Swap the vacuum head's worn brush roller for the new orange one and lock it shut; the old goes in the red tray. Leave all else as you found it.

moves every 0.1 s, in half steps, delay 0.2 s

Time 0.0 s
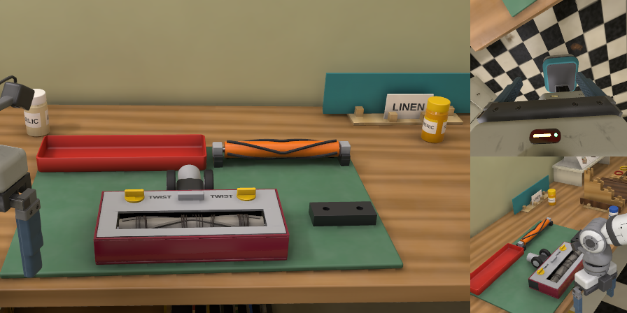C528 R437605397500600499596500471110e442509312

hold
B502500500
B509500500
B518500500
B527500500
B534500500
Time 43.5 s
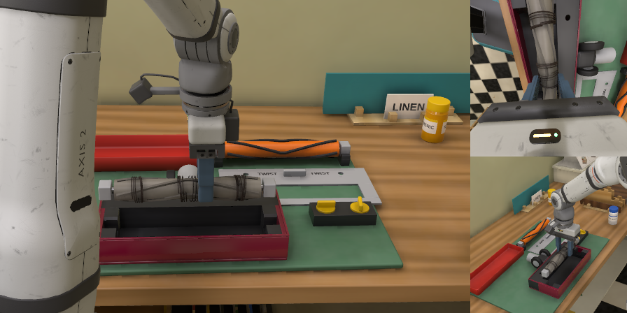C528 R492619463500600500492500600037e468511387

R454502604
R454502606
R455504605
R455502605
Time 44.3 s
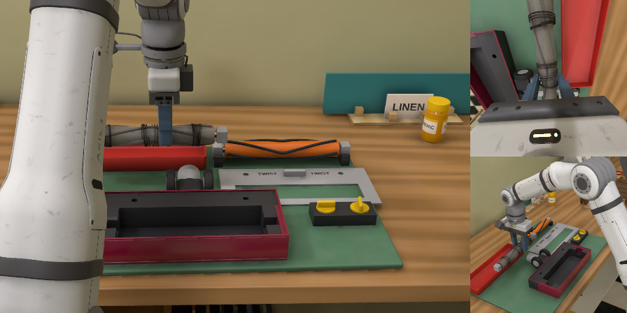C528 R473620506500600499492501600037e465527422

R492498519
hold
hold
hold
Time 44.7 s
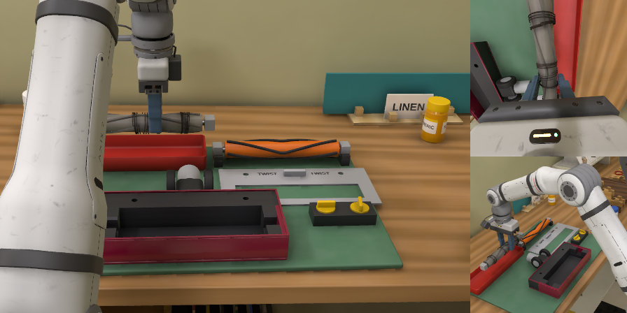C528 R469620514500600500492500600037e464530426

R491502505
R480508515
R465522528
R457532535
R465544528
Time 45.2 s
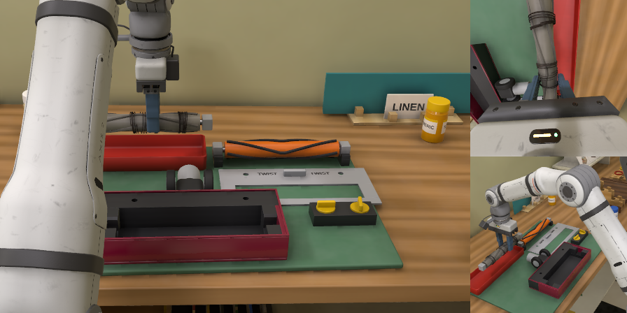C528 R467622516500600500492500600037e463532429

R480552515
R495550503
R500540500
R500526500
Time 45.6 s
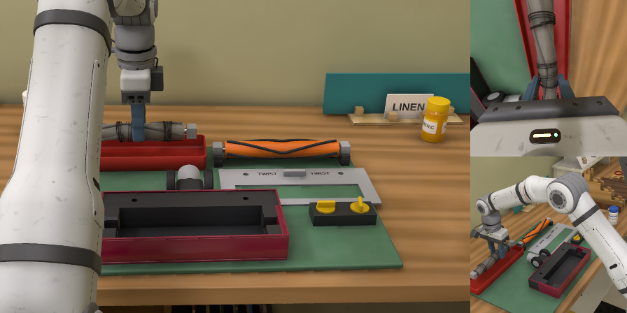C528 R461630521500600500492500600037e461536434

R501516498500500500510
R500508500500500500506
hold
hold
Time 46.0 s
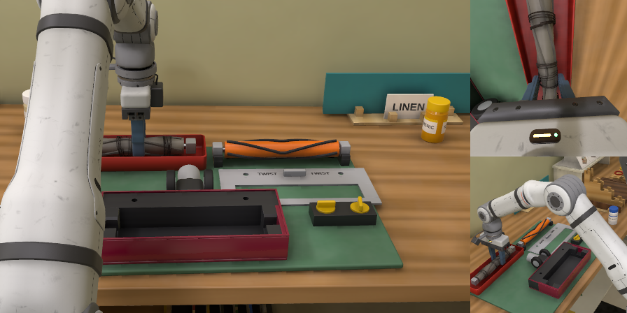C528 R461636521500600500492500600037e461538436

hold
hold
hold
hold
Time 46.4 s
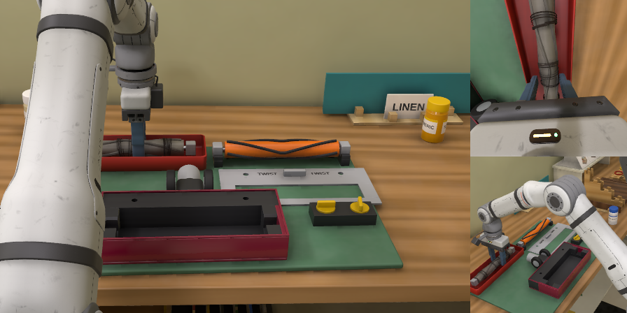C528 R461636521500600500492500600043e461539436

R500486500
R501468498
R506442499
R514428498500500500511
R543438504
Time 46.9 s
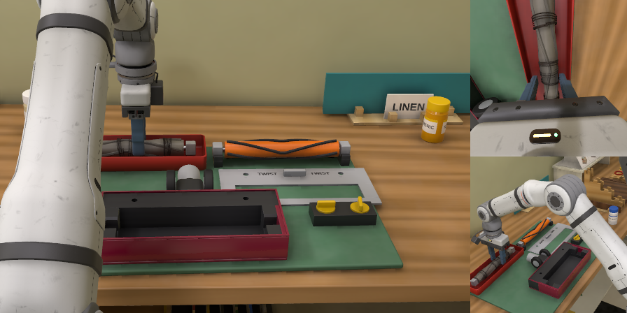C528 R461633521500600500492500600043e461537434

R574462503
R600484506
R610494506
R613500505
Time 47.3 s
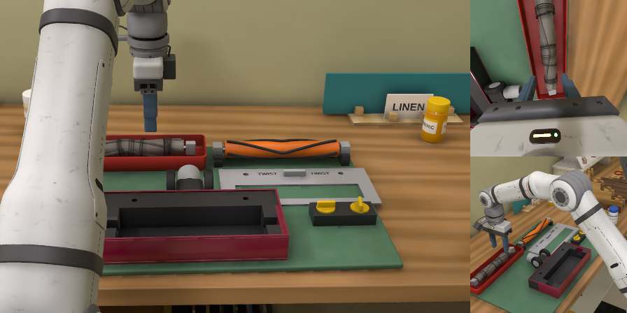C528 R471622522500600500492500600054e467536433

R614502504
R614502504
R615500507
R615502507
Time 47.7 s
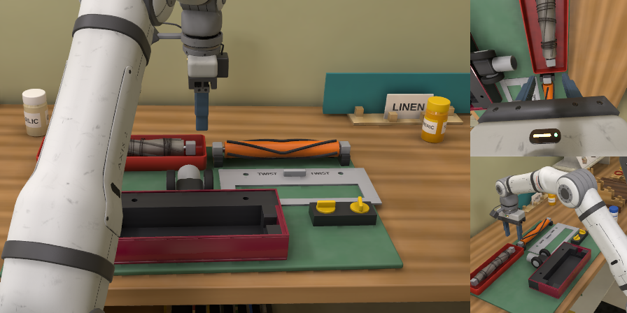C528 R494622523500600500492500600054e477539435

R613502505
R609502505
R599502504
R574502503
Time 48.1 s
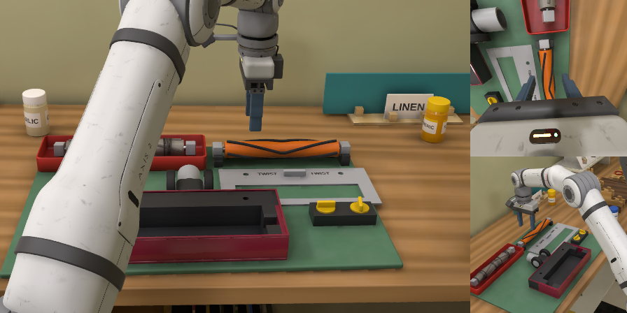C528 R517622524499600500491500600054e488547438

R547500502
R522498502
hold
hold
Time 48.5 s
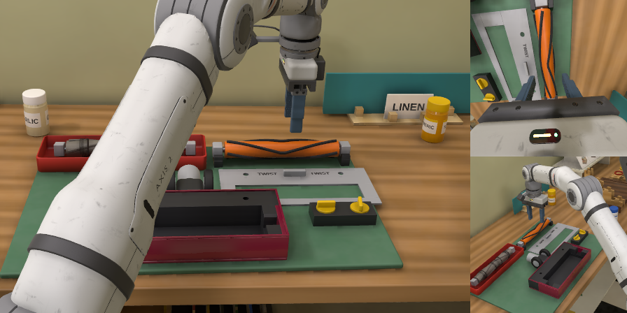C528 R530623525499600500491500600054e494552440

hold
hold
R500512500
R500528500
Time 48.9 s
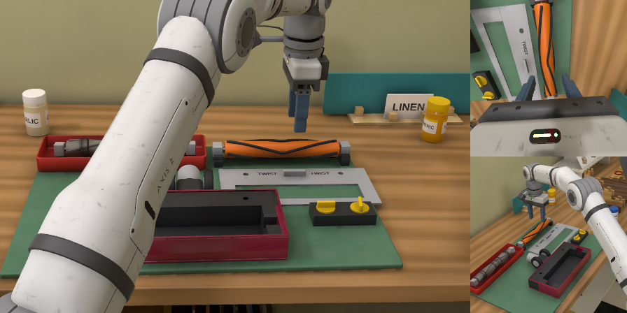C528 R531622525500600500491500600054e494552440

R500544497
R500552497
R500550497
R500546500
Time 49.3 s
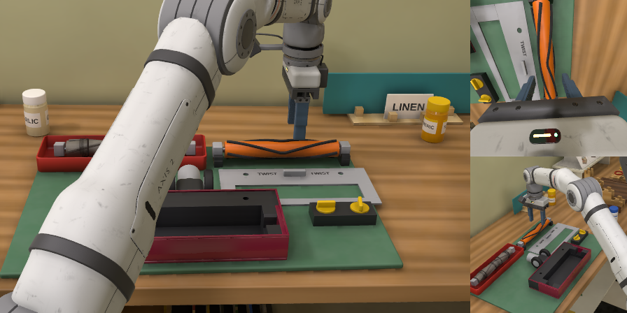C528 R531627525500600500491500600054e494553440

R500532500
R500520500
hold
hold
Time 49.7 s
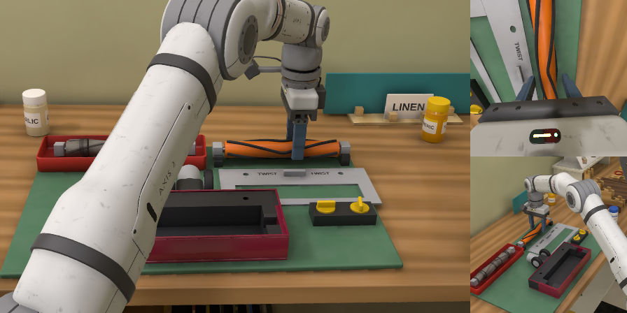C528 R531637525500600500492500600054e495555442

hold
R498500499500500500460
R500500500500500500460
R500500500500500500460
R500498500500500500460
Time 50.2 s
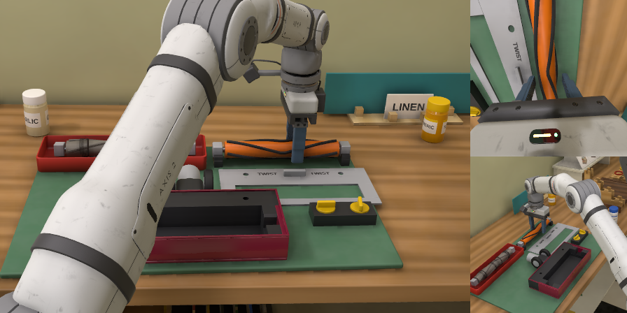C528 R531638525500600500492500600054e495555442

R498500499500500500462
hold
hold
hold
hold
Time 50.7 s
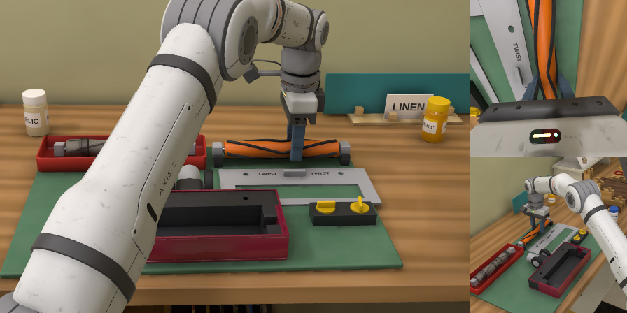C528 R531638525500600500492500600037e495555442

hold
R500486500
R500470500
R501440498
R498420493
R485422470
R469440445
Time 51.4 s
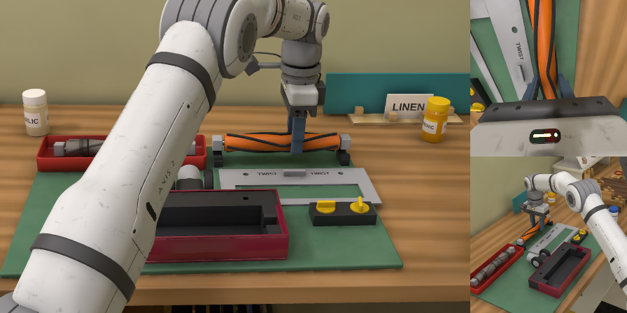C528 R531630525500600500492500600037e494552440

R454466420
R446486404
R441498394
R441498394
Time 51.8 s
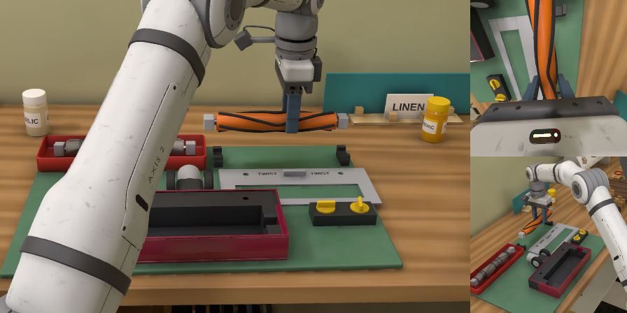C528 R524620513500600500492500600037e488535427

R441498394
R442500396
R441500394
R441500394
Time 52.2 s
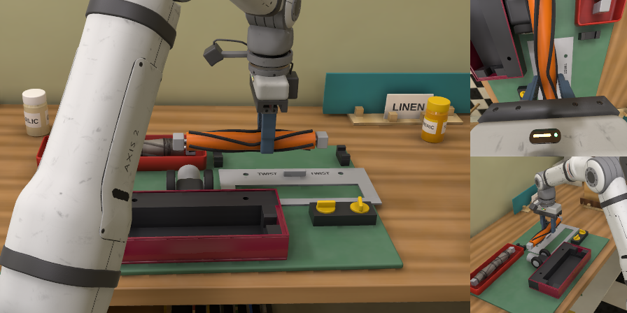C528 R514620495500600501492499600037e481524414

R441500394
R444502397
R450512409
R459524426
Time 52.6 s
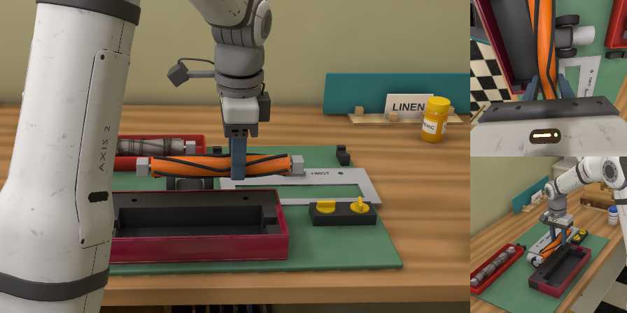C528 R501620471500600501492499600037e471513393

R475532457
R489532481
R498522496
hold
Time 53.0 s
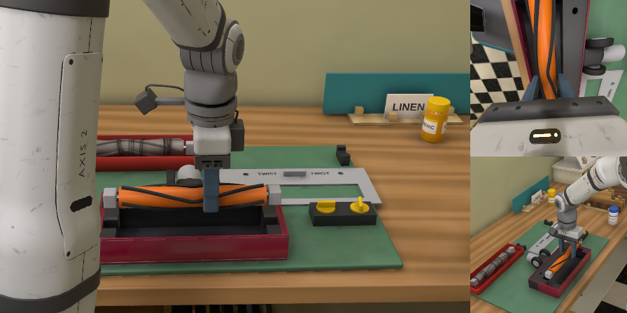C528 R494625458500600500492500600037e469511387

hold
hold
hold
R500508500
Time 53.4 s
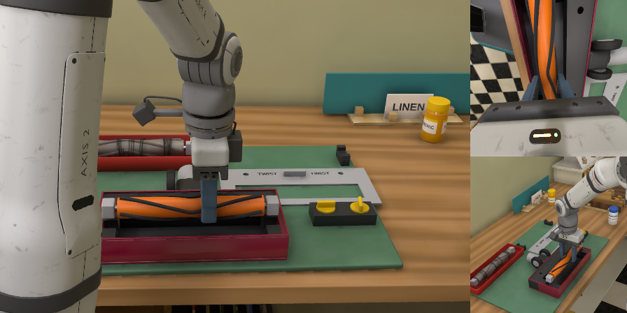C528 R494627458500600500492500600037e469511387

R500518500
R502526501
R502526501
R501526498
R500524500
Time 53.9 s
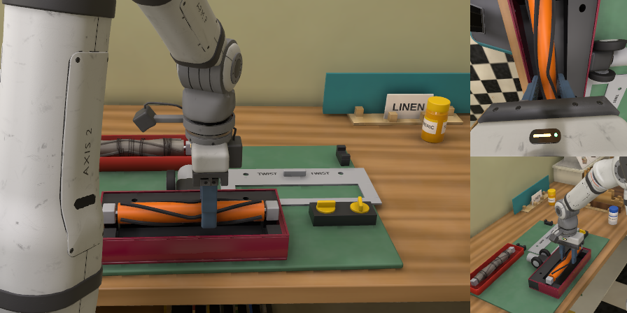C528 R494630458500600500492500600037e470512389

R500520500
R500514500500500500510
R500506500500500500509
hold
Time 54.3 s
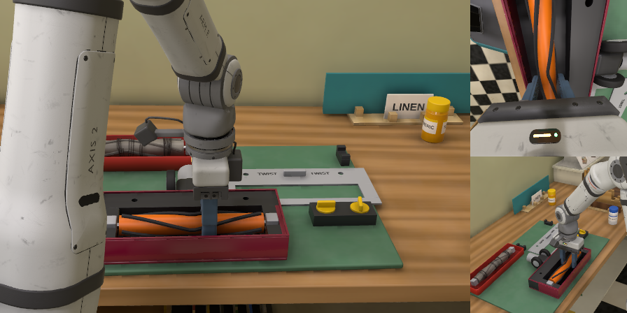C528 R494635458500600500492500600037e471513393

hold
R498500499
hold
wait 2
R500486500
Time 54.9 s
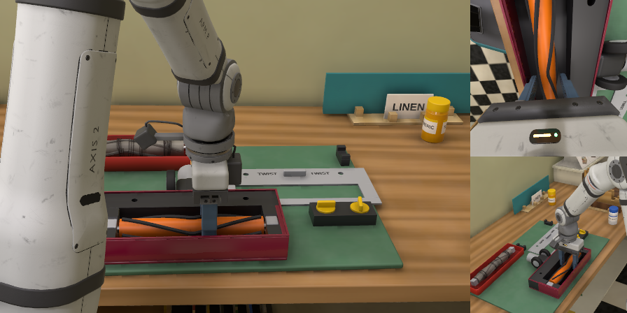C528 R494636458500600500492500600046e471513393

R502470501
R503446502
R508432509500500500474
R522440533
R541462558
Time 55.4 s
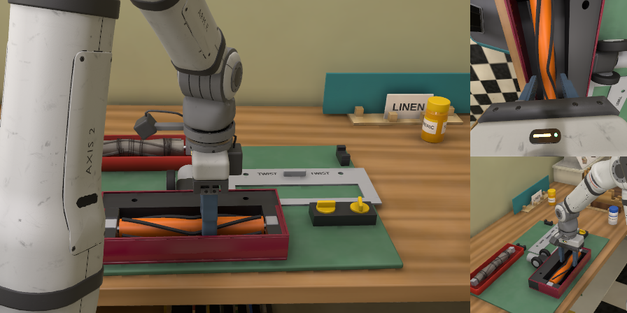C528 R495628458500600500492500600046e469512388

R556484580
R563494588
R564498589
R563500591
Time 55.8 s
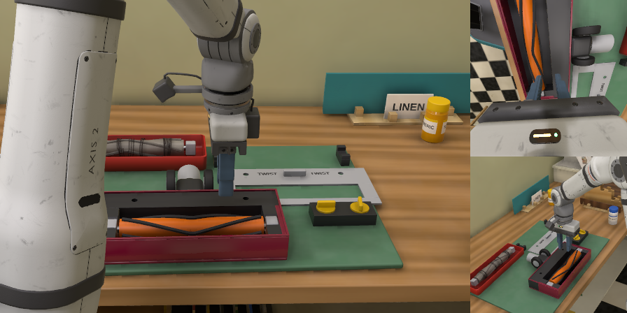C528 R502621468500600500492500600021e472513394

R563500591
R563500591
R566500591
R563502588
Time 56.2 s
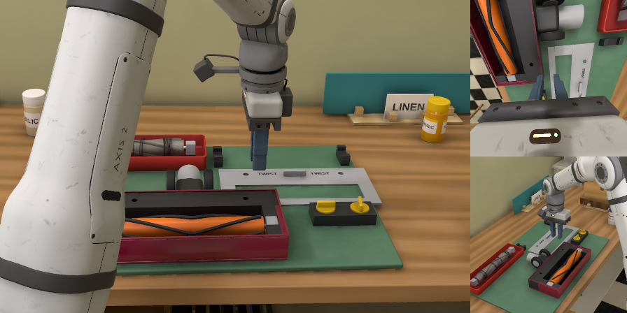C528 R514621486500600499492501600020e481521409

R556514580
R547528566
R529534541
R512532517
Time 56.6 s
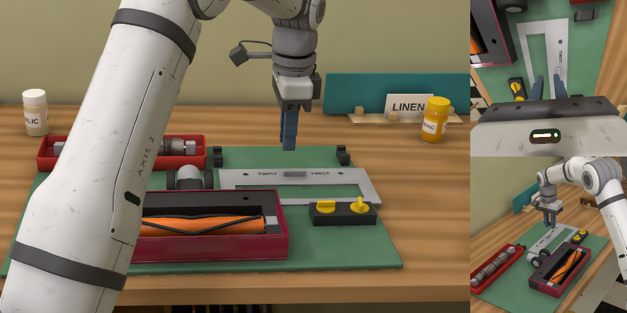C528 R526622504500600499492501600020e489533424

R500518503
hold
hold
hold
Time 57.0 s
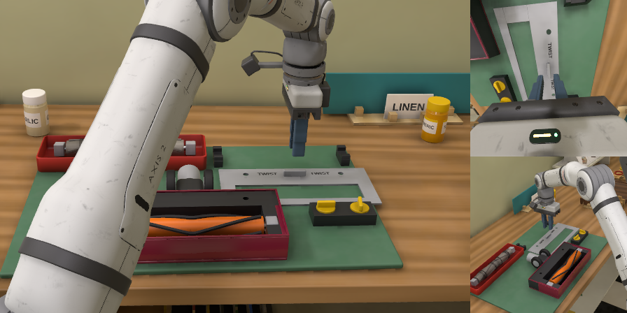C528 R530629509500600500492500600020e492540430

hold
R500508500
R500518500
R500534500
R500542500500502500500
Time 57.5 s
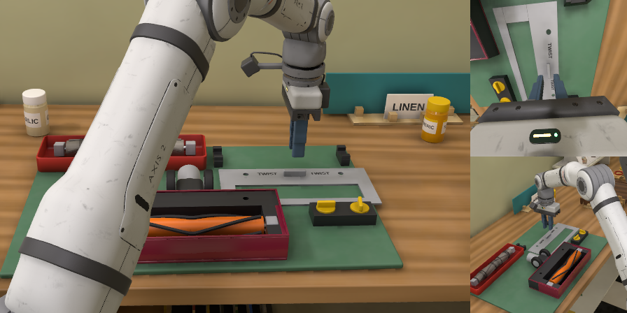C528 R530629509500600500492500600020e492539429

R500540500
R500532500
R500522500
R500514500
